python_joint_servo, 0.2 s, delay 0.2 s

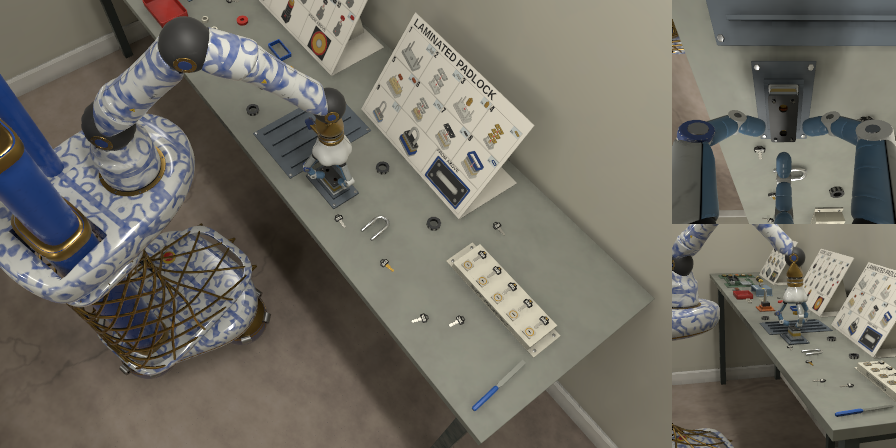R joints 59 36 12 100 -14 43 6, 366 -380 56, 0 -6 -100, 70 -71 4, 44, tips 0 -30 132, 26 15 133, -26 15 132. Torso joints 541. Base. Camera -271 -900 1285, 38 31 -87, 62 -78 0
arm.servo_j([1.026, 0.630, 0.205, 1.748, -0.238, 0.746, 0.102])
arm.gripper.move(0.044)
arm.move_thumb(0.000, -0.030, 0.132)
arm.move_index(0.026, 0.015, 0.133)
arm.move_middle(-0.026, 0.015, 0.132)
torso.move(0.541)
base.move(0.000, 0.000, 0.000)

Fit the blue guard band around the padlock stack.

arm.servo_j([0.947, 0.515, 0.234, 1.912, -0.199, 0.591, 0.201])
arm.gripper.move(0.054)
arm.move_thumb(0.000, -0.035, 0.135)
arm.move_index(0.030, 0.018, 0.136)
arm.move_middle(-0.031, 0.018, 0.136)
